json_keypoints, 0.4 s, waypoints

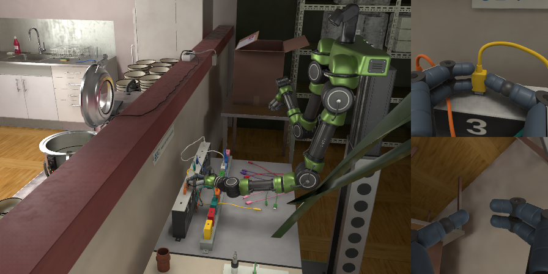R 302 -658 291, 36 -20 -91, 64 76 9, 26, tips 0 -22 130, 12 21 130, -12 21 131. L 715 162 177, 99 13 -2, 13 -99 -8, 11, tips 0 14 127, 12 -14 131, -12 -14 130. Base. Camera 362 1750 1097, 15 -91 -39, -99 -17 1
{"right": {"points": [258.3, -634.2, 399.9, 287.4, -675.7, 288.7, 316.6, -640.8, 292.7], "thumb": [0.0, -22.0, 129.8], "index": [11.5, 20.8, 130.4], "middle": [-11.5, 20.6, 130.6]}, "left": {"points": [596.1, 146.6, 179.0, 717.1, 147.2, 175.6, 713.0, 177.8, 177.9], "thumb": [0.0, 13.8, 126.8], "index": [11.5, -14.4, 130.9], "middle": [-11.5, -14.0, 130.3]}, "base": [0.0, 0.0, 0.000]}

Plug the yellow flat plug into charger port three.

{"right": {"points": [258.6, -634.1, 399.7, 287.7, -675.6, 288.6, 316.8, -640.7, 292.5], "thumb": [0.0, -22.0, 129.9], "index": [11.5, 21.1, 130.4], "middle": [-11.5, 21.2, 131.0]}, "left": {"points": [595.2, 147.0, 165.0, 715.4, 153.2, 161.8, 712.8, 172.9, 163.3], "thumb": [0.0, -0.1, 118.0], "index": [11.5, 0.6, 122.7], "middle": [-11.5, -1.0, 123.3]}}
